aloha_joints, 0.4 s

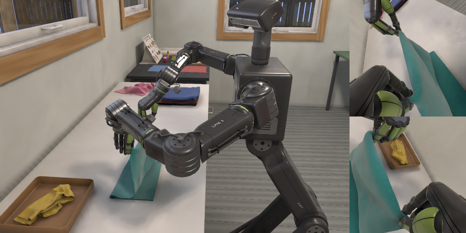R joints 100 42 -104 120 60 -55 53, 455 -72 1000, 4 -4 -100, 80 60 1, 0, tips 18 42 125, 22 55 127, 3 46 125, -13 47 122, -28 49 109. L joints 72 49 -70 96 101 -68 -44, 483 152 981, 5 1 -100, -10 100 1, 0, tips 13 -48 122, 22 -51 126, 3 -45 125, -13 -47 122, -28 -49 109. Torso joints 451. Base. Camera 188 1138 1534, 12 -92 -38, -99 -12 0
[1.256, 0.852, -1.224, 1.679, 1.763, -1.180, -0.766, 0.00, 0.013, -0.048, 0.122, 0.022, -0.051, 0.126, 0.003, -0.045, 0.125, -0.013, -0.047, 0.122, -0.028, -0.049, 0.109, 1.743, 0.729, -1.820, 2.103, 1.054, -0.967, 0.918, 0.00, 0.018, 0.042, 0.125, 0.022, 0.055, 0.127, 0.003, 0.046, 0.125, -0.013, 0.047, 0.122, -0.028, 0.049, 0.109, 0.451, 0.000, 0.000, 0.000]

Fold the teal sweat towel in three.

[1.188, 0.925, -1.234, 1.805, 1.710, -1.100, -0.721, 0.01, 0.020, -0.078, 0.104, 0.019, -0.029, 0.115, 0.006, -0.037, 0.120, -0.013, -0.047, 0.122, -0.028, -0.050, 0.109, 1.680, 0.741, -1.837, 2.189, 0.938, -0.990, 1.010, 0.00, 0.020, 0.078, 0.105, 0.019, 0.030, 0.116, 0.006, 0.037, 0.119, -0.013, 0.048, 0.122, -0.028, 0.050, 0.109, 0.451, 0.000, 0.000, 0.000]
